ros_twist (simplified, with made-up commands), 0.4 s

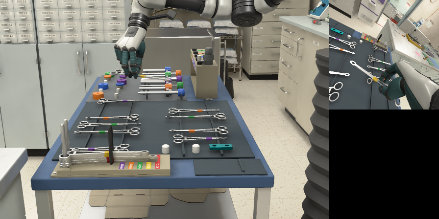R 442 -546 143, 0 0 -100, 76 65 0, 8, tips 15 35 124, 24 58 125, 6 59 125, -10 42 56, -22 42 51. Base. Camera 889 620 426, -40 -86 -31, -90 43 -1

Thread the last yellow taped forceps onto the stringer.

twist: {linear: {x: -0.002, y: 0.000, z: -0.002}, angular: {x: 0.00, y: 0.00, z: 0.00}}
gripper: {position: 0.000}
thumb: {thumb_x: 0.000, thumb_y: 0.000, thumb_z: 0.000}
index: {index_x: 0.000, index_y: 0.000, index_z: 0.000}
middle: {middle_x: 0.000, middle_y: 0.000, middle_z: 0.000}
ring: {ring_x: 0.000, ring_y: 0.000, ring_z: 0.000}
little: {little_x: 0.000, little_y: 0.000, little_z: 0.000}
cmd_vel: {linear: {x: 0.000, y: 0.000}, angular: {z: 0.000}}
